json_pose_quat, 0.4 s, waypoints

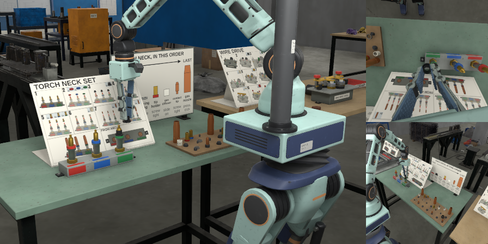R 514 226 172, 0 0 -100, -30 95 0, 19. Base. Camera -822 1045 586, 75 -60 -28, -62 -78 0
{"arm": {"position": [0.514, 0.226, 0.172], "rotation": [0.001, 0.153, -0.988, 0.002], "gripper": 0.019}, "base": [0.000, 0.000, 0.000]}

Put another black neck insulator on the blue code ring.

{"arm": {"position": [0.526, 0.329, 0.177], "rotation": [0.000, 0.073, -0.997, 0.002], "gripper": 0.000}}
